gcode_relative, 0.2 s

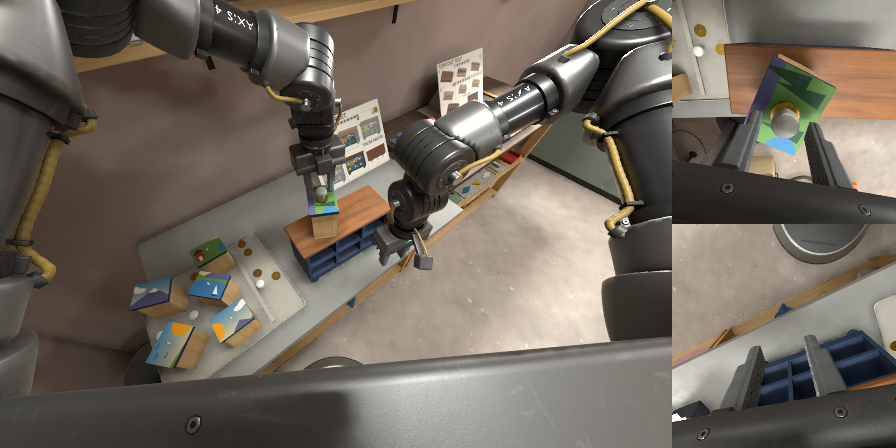R 376 -160 304, 0 0 -100, -34 94 0, 40. L 538 1 386, 0 0 -100, 31 -95 0, 43. Base. Camera 123 -6 795, 59 -5 -81, -8 -100 0

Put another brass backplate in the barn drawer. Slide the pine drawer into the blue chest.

T1 G91 G1 X-0.1 Y0.2 Z3.5 A0.0 B0.0 C1.0 S39.7
T2 G91 G1 X-3.4 Y23.3 Z12.9 A-0.1 B0.0 C5.1 S43.2
